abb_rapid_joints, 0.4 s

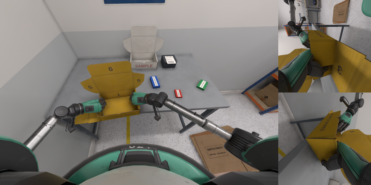R joints 23 34 -56 105 40 -36 -61, 435 16 878, 67 10 -74, -15 99 -1, 6, tips 13 40 123, 20 60 124, 4 61 124, -13 61 121, -28 61 109. L joints -25 40 3 113 85 -43 -123, 395 245 881, 75 -5 -66, 8 100 1, 0, tips 17 -42 123, 21 -54 126, 3 -50 126, -13 -47 122, -27 -49 108. Torso joints 367. Base. Head 0 52. Camera 85 1 1417, 60 0 -80, 0 -100 0
T_ROB_R: MoveAbsJ [23.1,33.6,-56.1,105.5,39.6,-36.0,-60.9], vmax, fine, tool0;
T_ROB_R: g_MoveTo 5.7;
T_ROB_R: Set_thumb [13.0,39.5,123.2];
T_ROB_R: Set_index [20.3,59.5,124.3];
T_ROB_R: Set_middle [3.7,60.9,124.2];
T_ROB_R: Set_ring [-13.0,60.6,121.4];
T_ROB_R: Set_little [-27.7,60.5,109.4];
T_ROB_L: MoveAbsJ [-24.6,40.3,3.1,113.2,85.3,-42.8,-123.3], vmax, fine, tool0;
T_ROB_L: g_MoveTo 0.0;
T_ROB_L: Set_thumb [16.6,-42.2,122.9];
T_ROB_L: Set_index [20.6,-54.4,126.1];
T_ROB_L: Set_middle [2.7,-50.3,125.6];
T_ROB_L: Set_ring [-12.8,-47.4,121.9];
T_ROB_L: Set_little [-26.7,-49.2,108.2];
Set_torso [367.0];
Set_base [0.0,0.0,0.0];
Set_head [0.0,51.5];

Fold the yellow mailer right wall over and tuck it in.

T_ROB_R: MoveAbsJ [15.5,44.5,-51.2,112.9,37.6,-31.5,-56.4], vmax, fine, tool0;
T_ROB_R: g_MoveTo 0.0;
T_ROB_R: Set_thumb [16.2,50.2,119.4];
T_ROB_R: Set_index [20.2,54.5,122.5];
T_ROB_R: Set_middle [3.8,59.4,123.6];
T_ROB_R: Set_ring [-12.7,59.1,121.4];
T_ROB_R: Set_little [-27.2,58.9,109.5];
T_ROB_L: MoveAbsJ [-17.4,38.1,-6.9,113.5,79.0,-43.1,-120.5], vmax, fine, tool0;
T_ROB_L: Set_thumb [16.5,-82.2,96.9];
T_ROB_L: Set_index [18.7,-26.5,111.2];
T_ROB_L: Set_middle [5.3,-37.1,118.3];
T_ROB_L: Set_ring [-11.5,-42.7,120.1];
Set_base [0.0,-0.1,0.0];
Set_head [-0.1,51.5];
